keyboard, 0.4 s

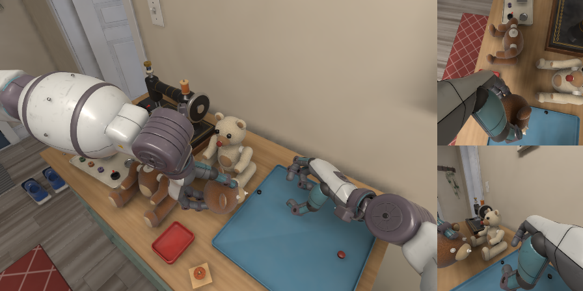R 147 539 397, -58 77 27, 8 -28 96, 30, tips 24 21 140, 25 87 135, 8 55 93. L -38 516 381, 70 70 15, 71 -70 -6, 77, tips 21 -8 153, 30 -106 155, 6 -106 154. Base. Camera 678, -4 69 73, 100 6 0

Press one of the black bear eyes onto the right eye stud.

R> d47 f30 w24 k4 q7 l13 x16 thumb 0 10 -1 index 0 -2 0 L> a6 f2 s11 k1 l2 x15
